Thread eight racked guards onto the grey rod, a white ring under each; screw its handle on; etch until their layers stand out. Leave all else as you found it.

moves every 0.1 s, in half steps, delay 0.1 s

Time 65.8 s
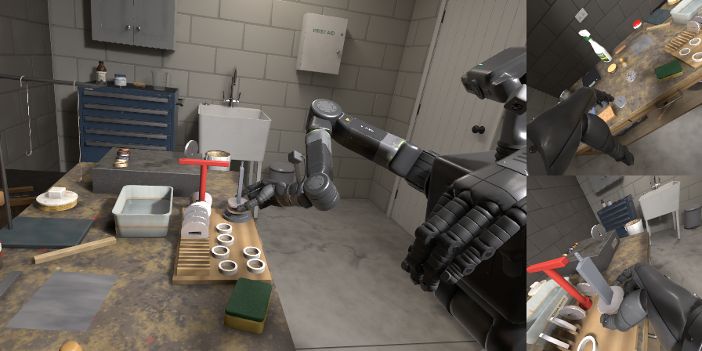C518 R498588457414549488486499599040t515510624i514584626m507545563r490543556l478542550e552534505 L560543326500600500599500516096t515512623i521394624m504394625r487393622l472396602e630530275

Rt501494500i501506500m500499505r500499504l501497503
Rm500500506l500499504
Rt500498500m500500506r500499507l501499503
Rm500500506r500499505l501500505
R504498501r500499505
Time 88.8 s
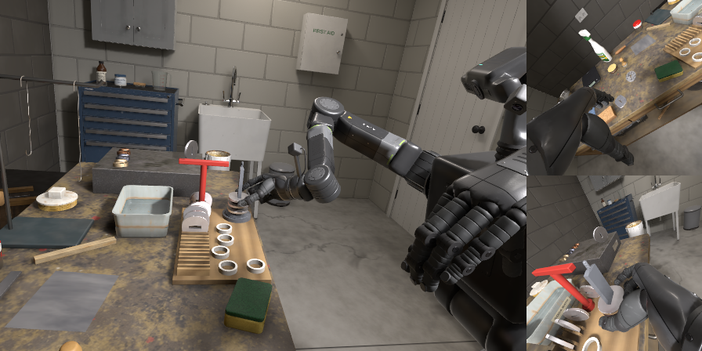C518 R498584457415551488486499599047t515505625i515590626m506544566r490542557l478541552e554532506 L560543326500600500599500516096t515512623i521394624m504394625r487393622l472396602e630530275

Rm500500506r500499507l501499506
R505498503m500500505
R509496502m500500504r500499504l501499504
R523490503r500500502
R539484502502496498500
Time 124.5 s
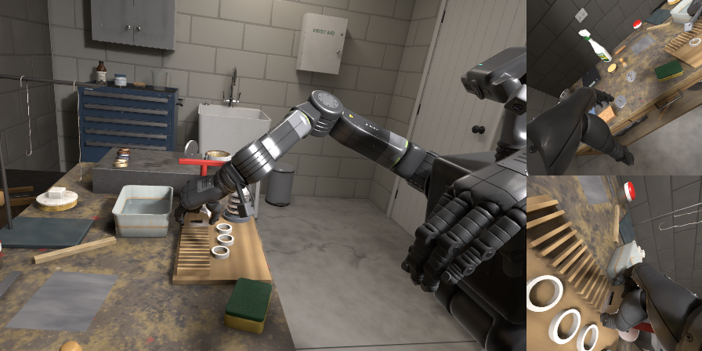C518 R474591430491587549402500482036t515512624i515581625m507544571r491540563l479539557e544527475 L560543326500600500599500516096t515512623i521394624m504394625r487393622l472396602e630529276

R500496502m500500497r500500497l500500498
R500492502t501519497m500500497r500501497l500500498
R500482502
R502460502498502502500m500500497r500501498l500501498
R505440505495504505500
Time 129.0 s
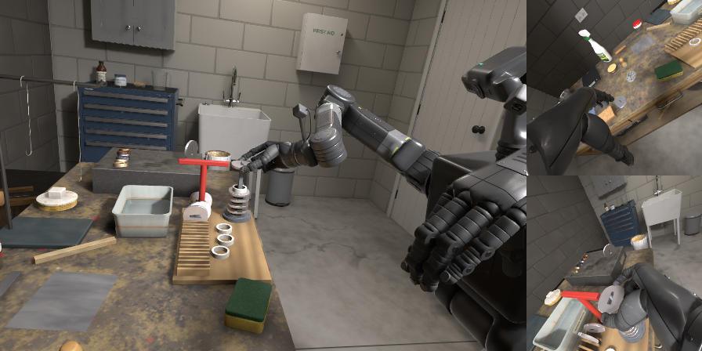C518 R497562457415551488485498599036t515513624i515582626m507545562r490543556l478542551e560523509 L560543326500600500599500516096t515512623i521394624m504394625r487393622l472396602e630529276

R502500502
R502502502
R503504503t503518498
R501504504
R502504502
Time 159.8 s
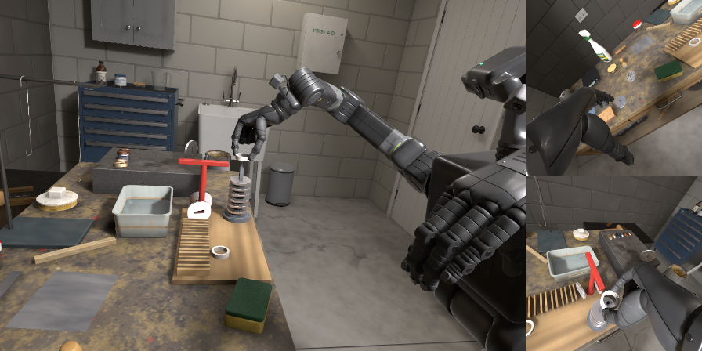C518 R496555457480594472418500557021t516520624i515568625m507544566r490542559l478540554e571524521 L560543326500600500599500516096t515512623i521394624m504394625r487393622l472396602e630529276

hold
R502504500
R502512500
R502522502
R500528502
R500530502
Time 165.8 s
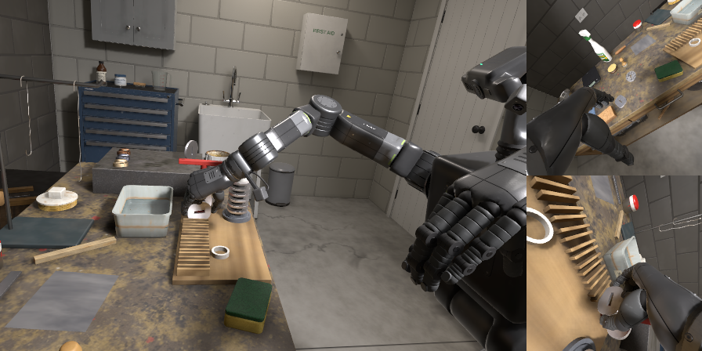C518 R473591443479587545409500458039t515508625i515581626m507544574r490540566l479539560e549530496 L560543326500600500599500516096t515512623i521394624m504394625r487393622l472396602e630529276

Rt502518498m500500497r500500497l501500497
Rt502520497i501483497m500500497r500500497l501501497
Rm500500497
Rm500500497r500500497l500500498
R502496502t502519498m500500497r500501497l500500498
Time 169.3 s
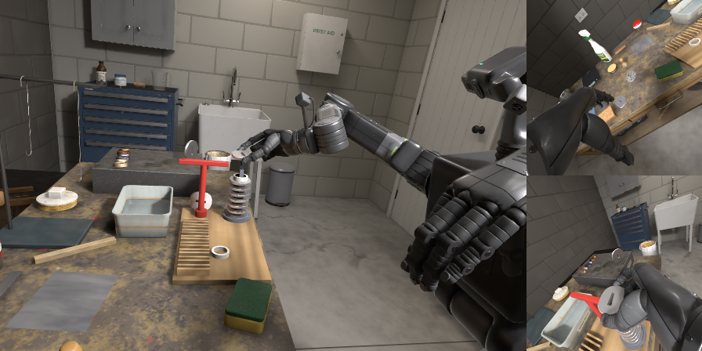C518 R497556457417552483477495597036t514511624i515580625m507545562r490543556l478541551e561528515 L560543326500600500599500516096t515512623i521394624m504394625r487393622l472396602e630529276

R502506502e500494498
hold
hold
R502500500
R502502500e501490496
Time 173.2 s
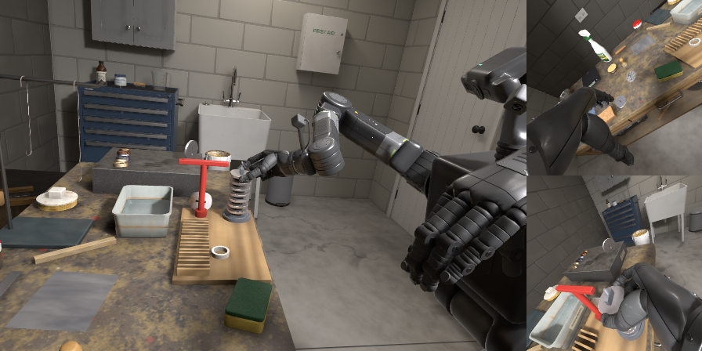C518 R497568457415551485482499598037t514511624i515581625m507545562r490543556l478541551e559528511 L560543326500600500599500516096t515512623i521394624m504394625r487393622l472396602e630529276

Rt500499500
Rt500498500i500502500
Rt500498500i500502500
Rt501495500i500506500m500499502r500499501l500499501
Rt501494500i500507500m500499506r500499502l501498503
Rt501496500m500500507r500498506l501498505
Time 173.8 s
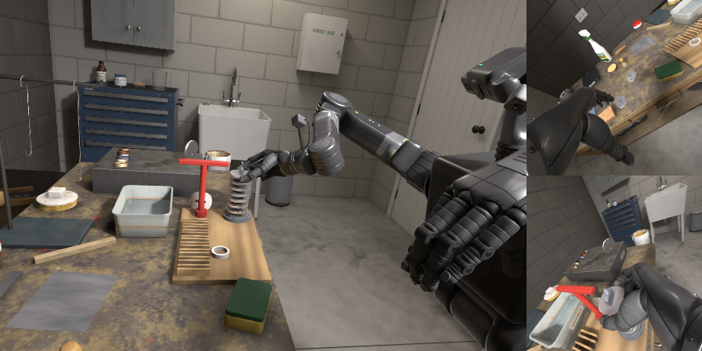C518 R497568457415551485482499598042t514507625i514585625m507545563r490543556l478541551e559528511 L560543326500600500599500516096t515512623i521394624m504394625r487393622l472396602e630529276

Rm500500506r500499504
Rm500500506
R502496500r500498503l500500502
R502492500r500498503
R502476500m500500501r500499503l500500502
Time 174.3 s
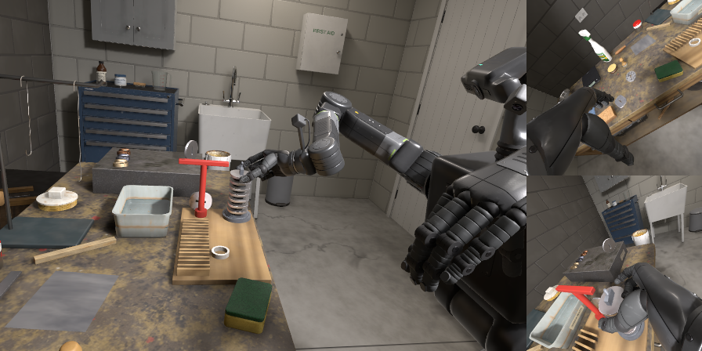C518 R497568457415551485482499598049t515503624i514590625m507544572r490541561l479539556e559528511 L560543326500600500599500516096t515512623i521394624m504394625r487393622l472396602e630529276

R502460498l501500502
R501444484501498496500m500500501r500501502
R500440463504494491500
R497446431504488483500l500500501e487454450
R494464407507486476500e482438426
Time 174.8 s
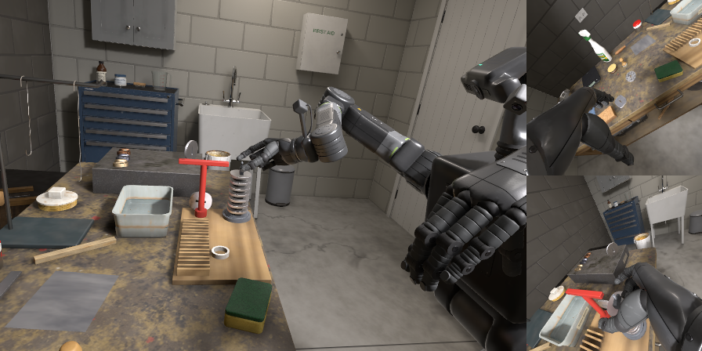C518 R497560455416552484481499598049t515503624i514590625m507544574r490540565l479539559e560523509 L560543326500600500599500516096t515512623i521394624m504394625r487393622l472396602e630529276

R493484391508484472500e474444409
R492504389509484474500e470464408
R491534402507484476500
R486560415506486478500
R484584426504488481500
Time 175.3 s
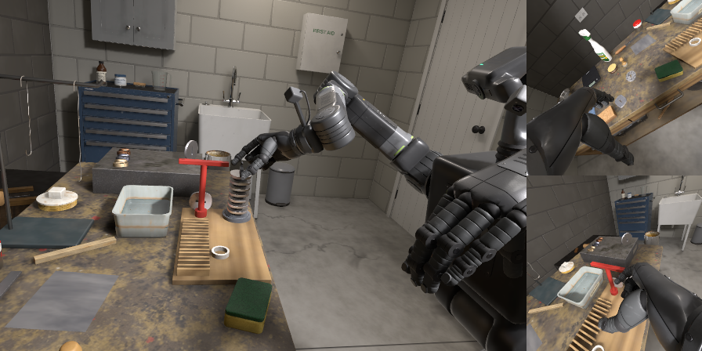C518 R496557429432570479468498595049t515503624i514590625m507544574r490540566l478539560e554514489 L560543326500600500599500516096t515512623i521394624m504394625r487393622l472396602e630529276

R484598434502488483500
R485604442503490485500
R487598452503492487500
R492586463502494491500
R495570477501494494500
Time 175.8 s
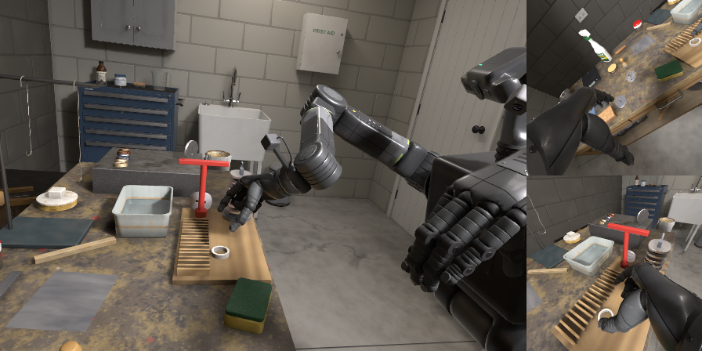C518 R492581413445580477460499592049t515503624i514590625m507544574r490540566l478539560e545524474 L560543326500600500599500516096t515512623i521394624m504394625r487393622l472396602e630529276

R498548490
R500528498
hold
R502502502
hold
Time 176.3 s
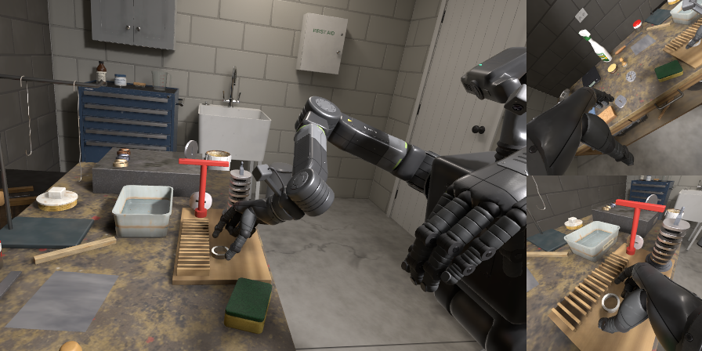C518 R492592409448582476458500591049t515503624i514590625m507544574r490540566l478539560e542530470 L560543326500600500599500516096t515512623i521394624m504394625r487393622l472396602e630529276

hold
hold
hold
R501496506
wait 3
R500506502t500502500i501497500
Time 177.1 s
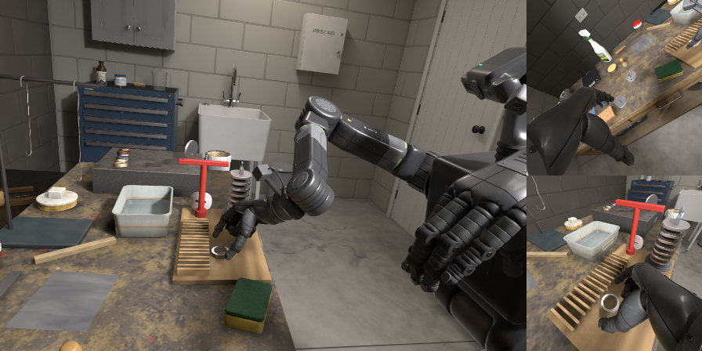C518 R492592410448582476458500591049t515503624i514590625m507544574r490540566l478539560e542530470 L560543326500600500599500516096t515512623i521394624m504394625r487393622l472396602e630529276

R500512500t500508500i501492500
R502518500t500511500i500488500
R502516500t500511500i500488500
R502512502t500510500i500488500
R502504502500502500500t500509500i500489500
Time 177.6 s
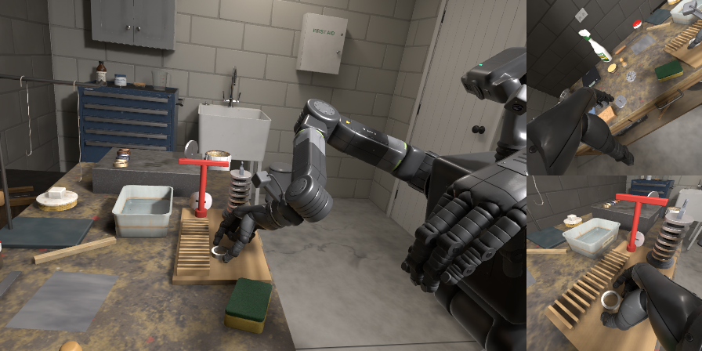C518 R492596409448582476458500591031t515514625i515577625m507544574r490540566l478539560e541532470 L560543326500600500599500516096t515512623i521394624m504394625r487393622l472396602e630529276

Rt500509500i500495500
Rt499506500
Rt499504499i500494499m500500499
Rt499508498i501489498m500500497r500500497l501500498
Rt500512497i502486497
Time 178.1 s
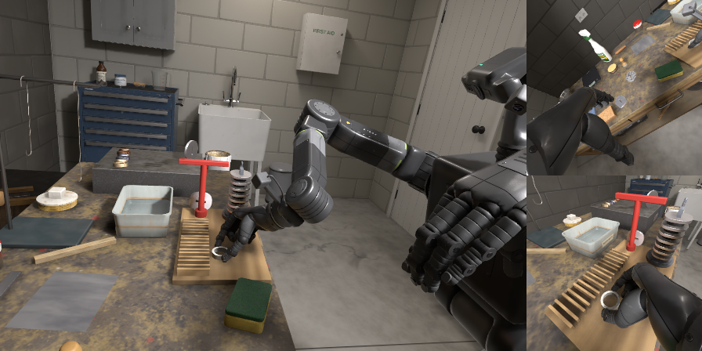C518 R492596409448582476458500591022t516519625i515568625m507544574r490540566l478539560e541532469 L560543326500600500599500516096t515512623i521394624m504394625r487393622l472396602e630529276

R501500504i502489498m500500497r500500497l501501497
Rt500513498i501490498m500500497r500500497l501500497
Rt500512498m500500497
Rm500500497r500500497l500500498
R501498504m500500497r500500497l500500498
R501486504
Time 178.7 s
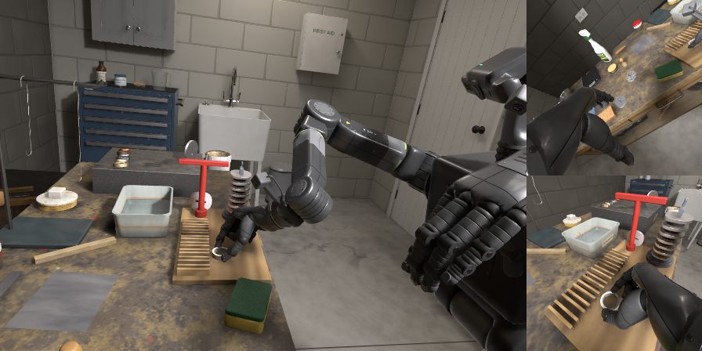C518 R492596409448582476458500591021t516519624i515566625m507544568r490540561l479539555e541532469 L560543326500600500599500516096t515512623i521394624m504394625r487393622l472396602e630529276

R501470506500498500500t500513498m500500497r500501497l500501498
R505442513500496500500t500511498i501492498m500500497l500501498e514462517
R508422527500492500500t500507499i501495499
R509406551500484500500t500506499i501496499m500501500r500502500l500501500
R512406573500476500500m500500502r500502501
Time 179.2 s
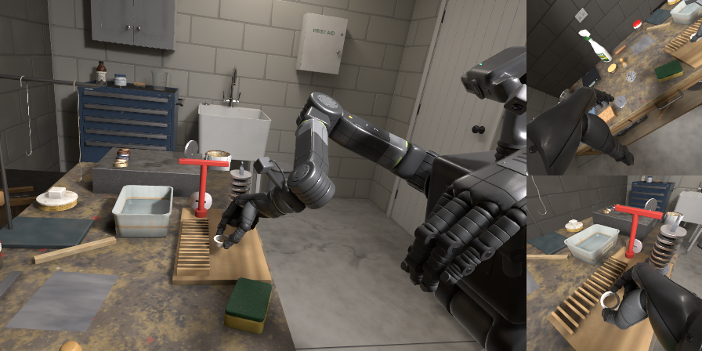C518 R492589411448582476457500590021t516520624i515567625m507544564r490541557l478540552e544526473 L560543326500600500599500516096t515512623i521394624m504394625r487393622l472396602e630529276

R514404591500470500500r500501502l500500501
R515408599500466500500t500505500i500494499
R516410603500466500500l501500501
R516414603500466500500
R515428605500468500500t501506499
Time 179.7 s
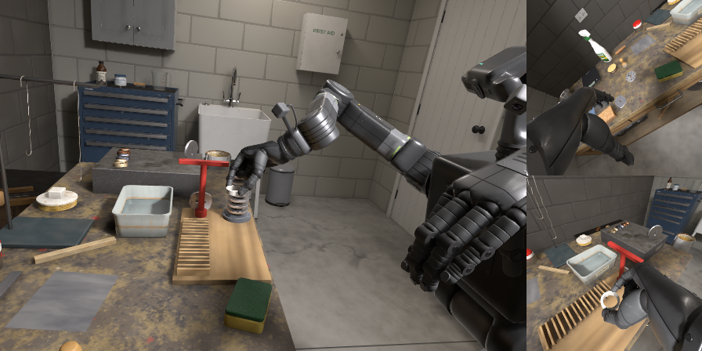C518 R494567429455582465438500578021t516519624i515568626m507544566r490542559l478541553e558520504 L560543326500600500599500516096t515512623i521394624m504394625r487393622l472396602e630529276

R509446609500468500500m500500501
R505472599500474500500t500506499e575544584
R501490582500480500500
R500504549
R501506524500496500500
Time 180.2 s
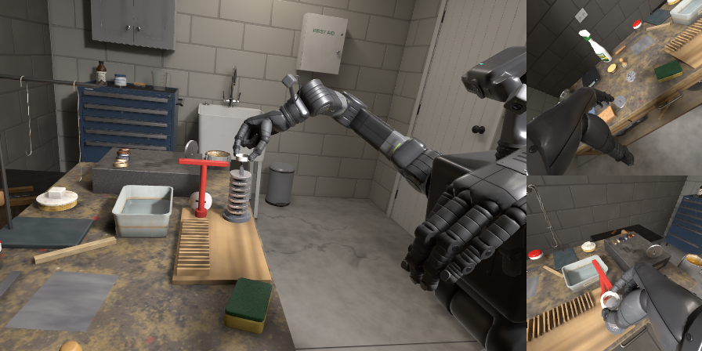C518 R496554455466582454420500560021t516520624i515568626m507544566r490542559l479541553e576528527 L560543326500600500599500516096t515512623i521394624m504394625r487393622l472396602e630529275

R501504506
hold
hold
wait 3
R502498498
R502498498500498500500
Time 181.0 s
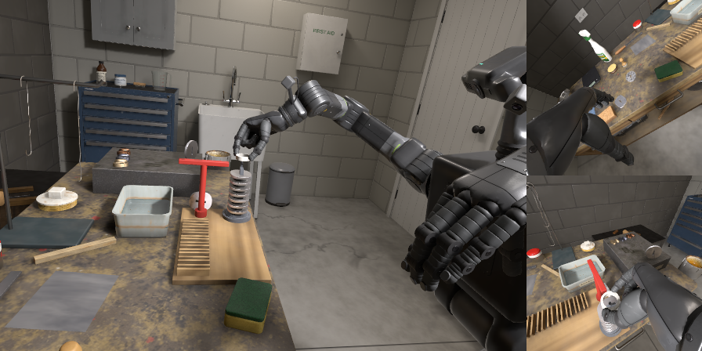C518 R496555458467582453419500558021t516520624i515568626m507544566r490542559l479541553e578531530 L560543326500600500599500516096t515512623i521394624m504394625r487393622l472396602e630529276

hold
hold
hold
R500506502
R500514502
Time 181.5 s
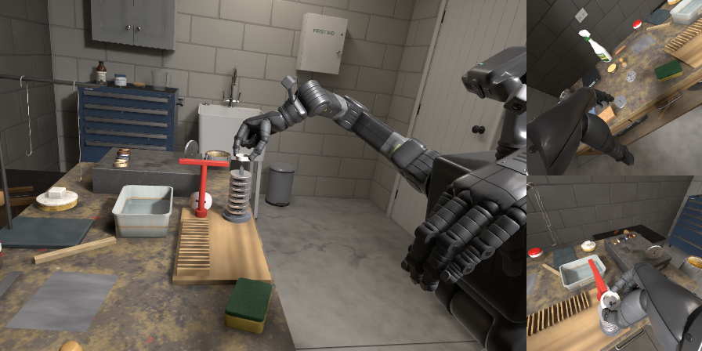C518 R496555458467582453418500557021t516520624i515568626m507544566r490542559l479541553e578531530 L560543326500600500599500516096t515512623i521394624m504394625r487393622l472396602e630529276

R500524502
R500528500
R500530500
R500526500
R500520502
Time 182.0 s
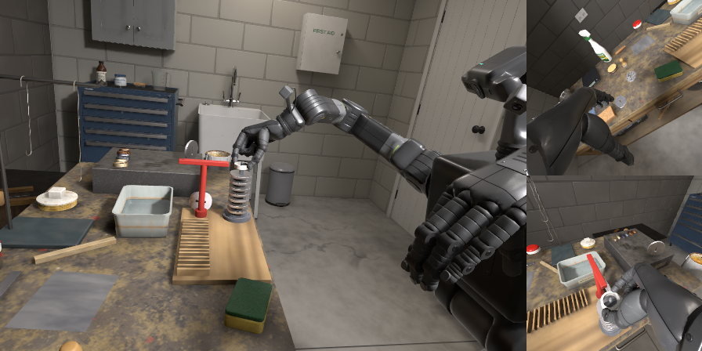C518 R496561458467582453418500557021t516520624i515568626m507544566r490542559l479541553e578533530 L560543326500600500599500516096t515512623i521394624m504394625r487393622l472396602e630529276

R502514502
R502508502
hold
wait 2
R502498500500502500500t500504500i501495499
R502498500500506500500t500501500i500498500
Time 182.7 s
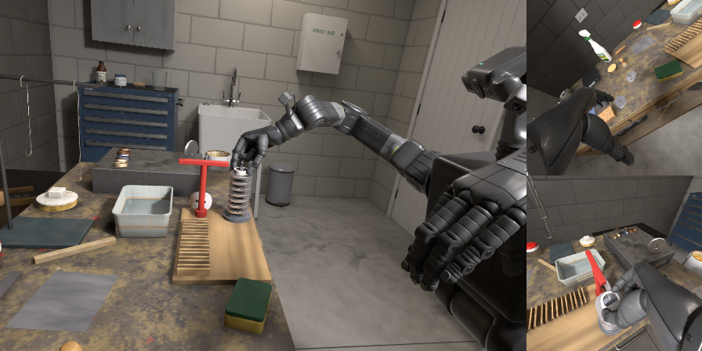C518 R496564458467582453418500557021t516520624i515568626m507544566r490542559l479541553e578534531 L560543326500600500599500516096t515512623i521394624m504394625r487393622l472396602e630529276

R502498500500506500500t500499500i500501500
R502498500500506500500t500499500i500502500
R502500500500506500500t500498500i500502500
R504500499500506500500t500498500i500503500
R504500499500506500500t500495500i500507500m500500501r500500501l500500501
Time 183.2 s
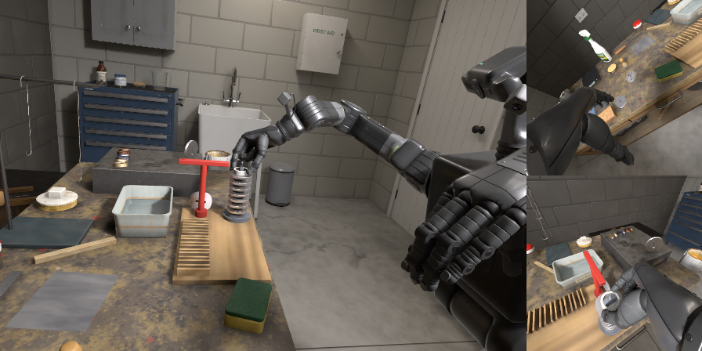C518 R496564458465582455421500561024t516518625i515570626m507544567r490542559l479541553e577534530 L560543326500600500599500516096t515512623i521394624m504394625r487393622l472396602e630529276

R502496500500506500500t500490500i500513500m500499504r500500502l500499502
R502486500t499486500i500516500m499500505l500500503
R500472502502500500500t499484499i500517499m499500505r500500502l500500503
R495458505504492499500m500500504r500500502l500500502
R488452511506484499500t500496500l500500502e508486500
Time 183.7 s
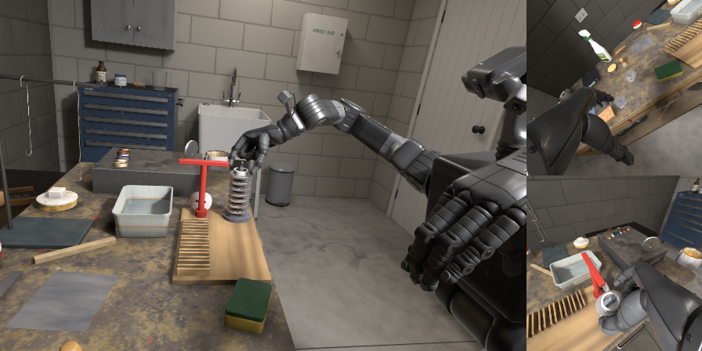C518 R496563458464582456423500564047t515503625i515588626m506544571r490542561l478541556e576532529 L560543326500600500599500516096t515512623i521394624m504394625r487393622l472396602e630529276

R479456517512470497500r499500502e509492502
R471468525518460496500i500501500l500500501e507496503
R464480530522452495500r500500502l500499501e502500502
R460488531522450495500r500499501
R458496523523448495500r500499501
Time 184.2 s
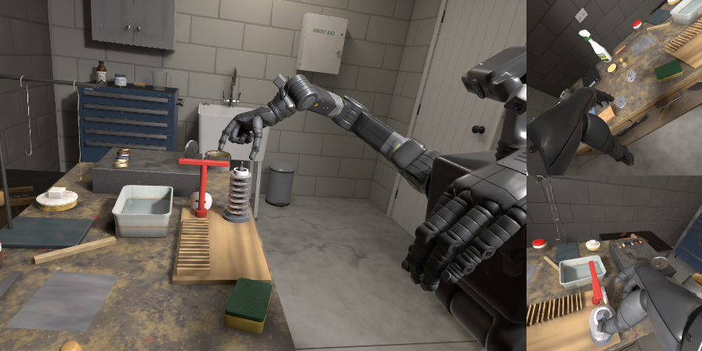C518 R491554462477588458409496542054t515499625i515594625m507543574r490542564l478540558e577531529 L560543326500600500599500516096t515512623i521394624m504394625r487393622l472396602e630529276

R454504514523446495500r500499501l501499501
R446518497523446495500
R439530484522448495500r500499501
R440542476522452497500
R447548475518458498500
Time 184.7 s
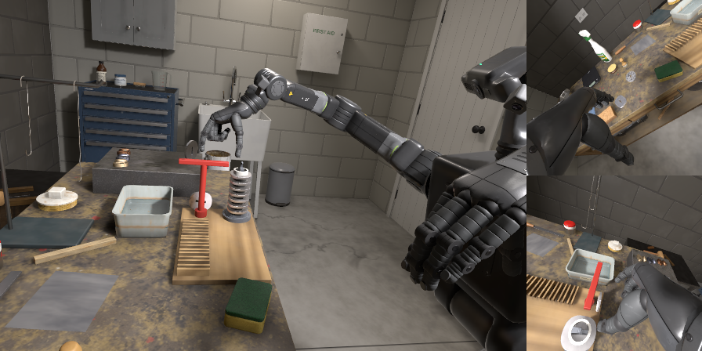C518 R479557464498595470400497499054t515499625i515594625m507543574r490540566l479539560e569530522 L560543326500600500599500516096t515512623i521394624m504394625r487393622l472396602e630529276

R463550481514470499500
R479548488508482500500
R491538498504492501500
R500526500
R502512502
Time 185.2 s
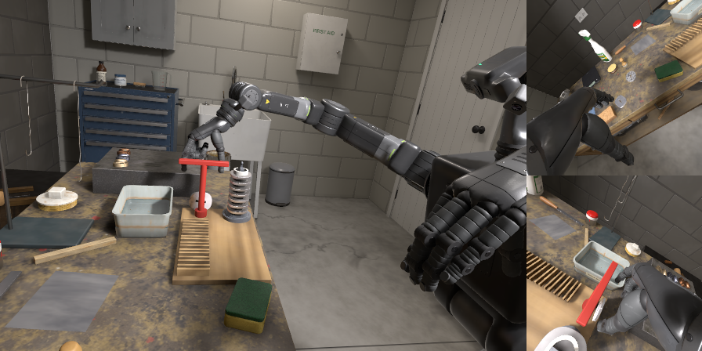C518 R470569460505598480403500475054t515499625i515594625m507543574r490540566l479539560e559534515 L560543326500600500599500516096t515512623i521394624m504394625r487393622l472396602e630529276

hold
hold
R502498500
hold
R502504500
R502512500502500500500
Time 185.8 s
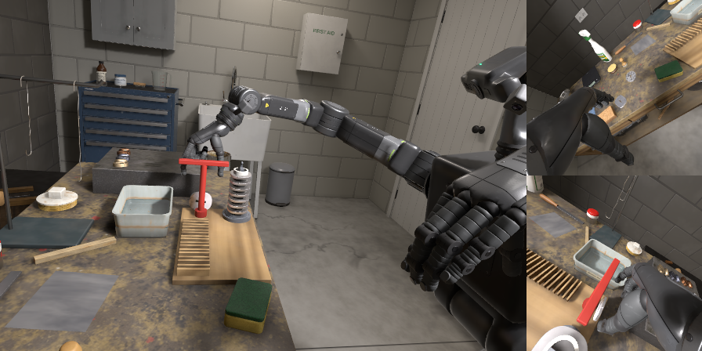C518 R470571461505598480403500475054t515499625i515594625m507543574r490540566l479539560e559534515 L560543326500600500599500516096t515512623i521394624m504394625r487393622l472396602e630529276

R502530500506500501500e502502500
R502548498509500502500e498504500
R503558497509500502500
R503562497509500502500
R502554500
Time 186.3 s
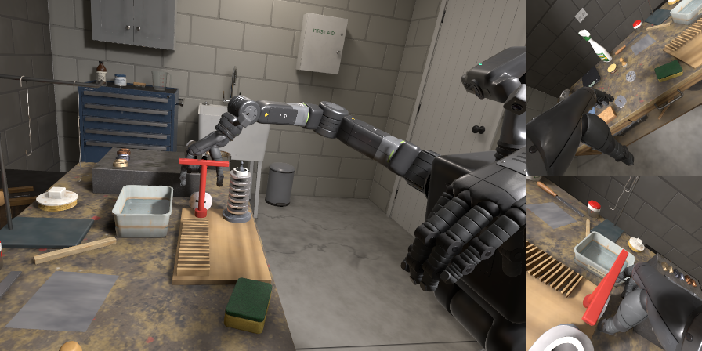C518 R471580460504599485403500475054t515499625i515594625m507543574r490540566l479539560e559536515 L560543326500600500599500516096t515512623i521394624m504394625r487393622l472396602e630529276

R502546500504502501500
R502532502
R502522500
R502512500
hold
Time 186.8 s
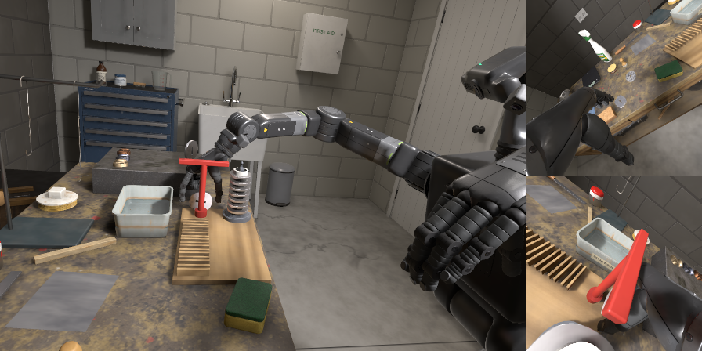C518 R471590460503599488403500476054t515499625i515594625m507543574r490540566l479539560e558539515 L560543326500600500599500516096t515512623i521394624m504394625r487393622l472396602e630529276

hold
hold
Rt500504500i500493501
Rt500510500i500487501
Rt500510500i500488500
Rt500510500i500491500
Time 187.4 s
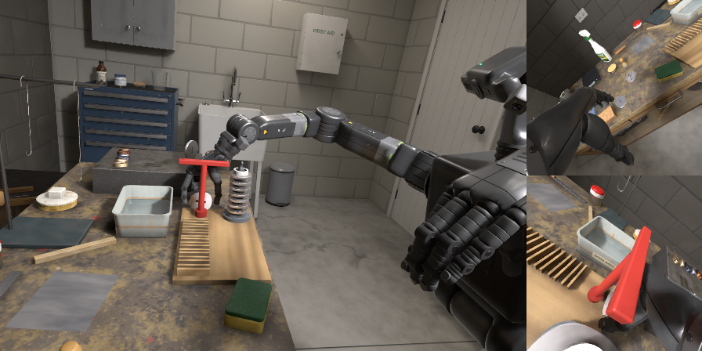C518 R471591460503599488403500476044t515505625i515585626m507543574r490540566l479539560e558539515 L560543326500600500599500516096t515512623i521394624m504394625r487393622l472396602e630529276

Rt500509500i500490500
Rt501500500i500497500
Rt500506500i501491499m500500498r500501498l500501498
Rt501514499i502485498m500500497r500500497l501500497
Rt500517498i502484497m500500497r500500497l501500497
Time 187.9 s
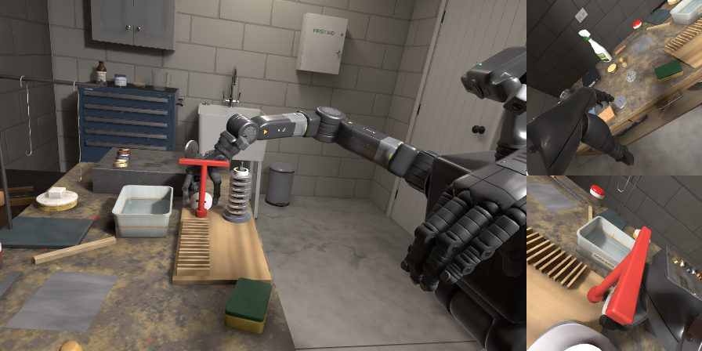C518 R470591460503599488403500476038t515508625i514580626m507543574r490540566l479539560e558539515 L560543326500600500599500516096t515512623i521394624m504394625r487393622l472396602e630529276

Rt501519498i502483497m500500497r500500497l501500497
Ri502482497m500500497r500500497
Rm500500497r500500497l500500498
Rm500500497r500500497l500500498
hold
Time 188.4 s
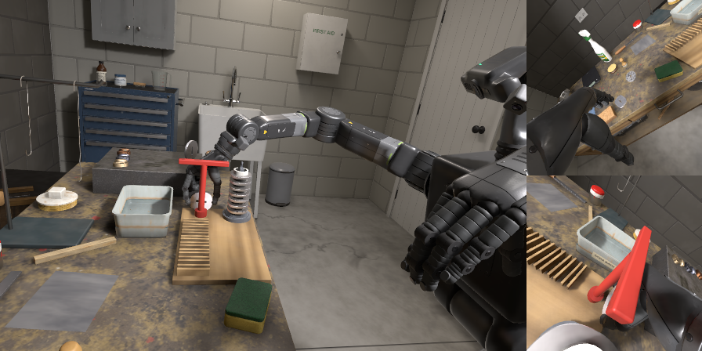C518 R471591460503599488403500476037t515510625i515579625m507543568r490540561l479539555e558539515 L560543326500600500599500516096t515512623i521394624m504394625r487393622l472396602e630529276

Rm500500497r500501497l500501498
hold
hold
Rm500501498r500501499l500501498
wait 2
R502494500m500501499r499501499l500501500
R502488500
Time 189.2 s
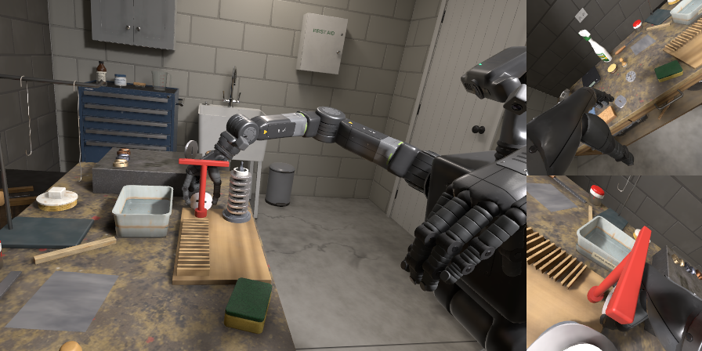C518 R471591460503599488403500476037t515510625i515579625m507545563r490542557l478541551e558539515 L560543326500600500599500516096t515512623i521394624m504394625r487393622l472396602e630529276

R502474502
R501454504
R501426506
R499400506e504462489
R500380510
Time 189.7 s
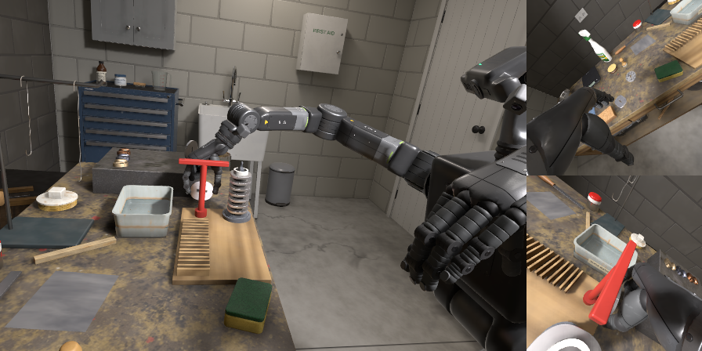C518 R470581461503599488403500476037t515510625i515579625m507545563r489542556l478542551e559537515 L560543326500600500599500516096t515512623i521394624m504394625r487393622l472396602e630529276

R503372512500502500500
R509386512498512500500
R517406511495528503500
R529434512491546506500
R541460510488560509500e542468526
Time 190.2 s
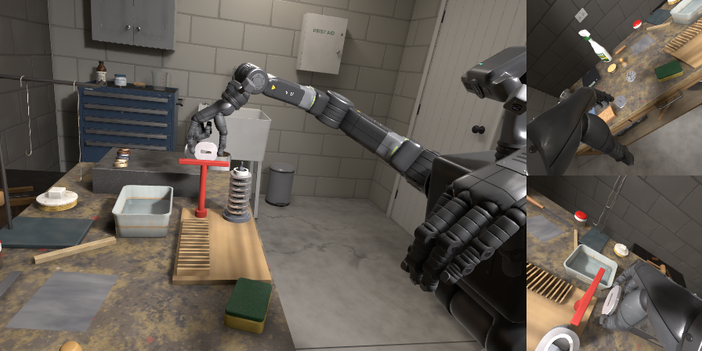C518 R471557463501599486401499484037t515510625i515579625m507545563r489542556l478542551e561527513 L560543326500600500599500516096t515512623i521394624m504394625r487393622l472396602e630529276

R547478510486570511500e543474528
R551486507484576512500e535478519
R551486507484578510500t502519498r500501500e523482509
R550488505484578510500e516476499
R550486505484580510500
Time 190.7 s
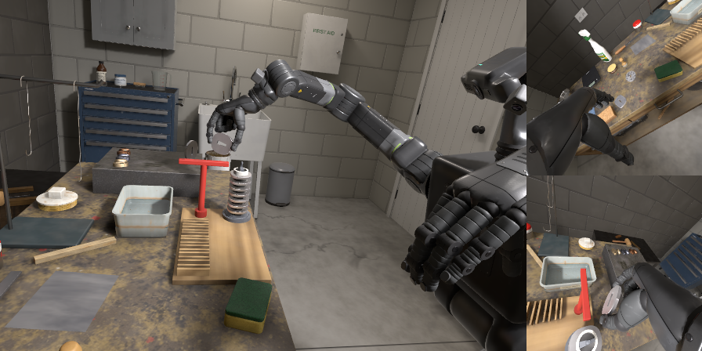C518 R482551466481596478412493546037t515510625i515579625m507545563r490543556l478542551e570521519 L560543326500600500599500516096t515512623i521394624m504394625r487393622l472396602e630529276

R552488505484580510500
R552488505484580510500
R550488504484578510500
R546488502479576509500
R541490499473572508500e490476472
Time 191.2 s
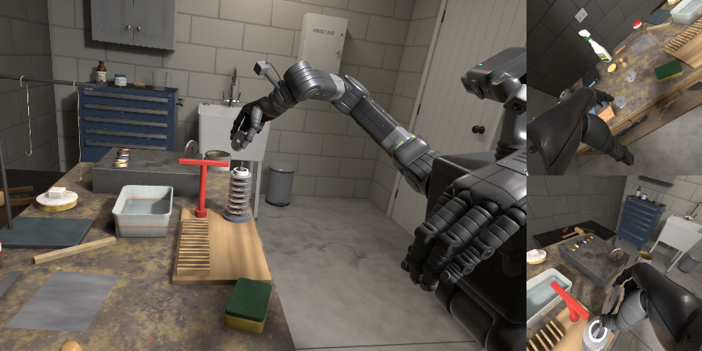C518 R493548467459590485458497591037t515510625i515579625m507545563r490543556l478542551e570515515 L560543326500600500599500516096t515512623i521394624m504394625r487393622l472396602e630529276

R534494497463568508500e491484477
R527496494455564508500
R521498491448560507500
R518498490444558508500
R518498490443558510500
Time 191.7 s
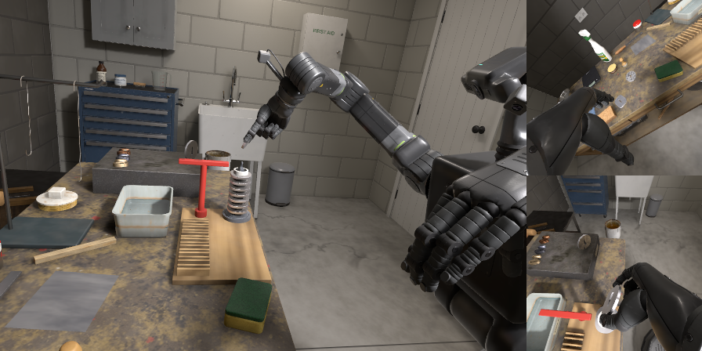C518 R499547466445581481510529595037t515510625i515579625m507545563r490543556l478542551e568513511 L560543326500600500599500516096t515512623i521394624m504394625r487393622l472396602e630529276

R518498490443558510500
R518498488443558510500e511512520
R518498488443556510500e515512523
R518498488445556512500
R518498488445556510500
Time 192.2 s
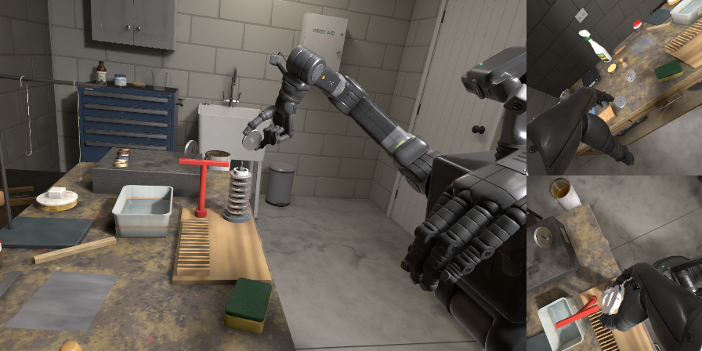C518 R502547463428566476544569558037t515510625i515579625m507545563r490543556l478542551e570516515 L560543326500600500599500516096t515512623i521394624m504394625r487393622l472396602e630529276

R515500486441554511500
R512502487439550509500
R509504492434542508500
R503506493430536507500
R497508497426530508500e542558552
